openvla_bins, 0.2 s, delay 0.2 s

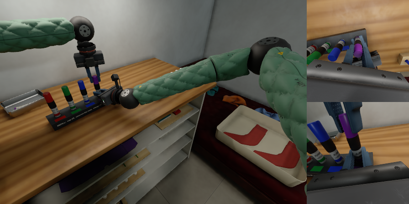R -272 -49 704, -84 -17 52, 52 -51 69, 21. L -268 -105 659, 0 81 59, 92 -23 31, 22. Base. Camera 437, 0 -80 -60

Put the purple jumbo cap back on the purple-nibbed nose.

128 128 128 128 128 128 94 128 128 128 129 128 128 94 128 128 128
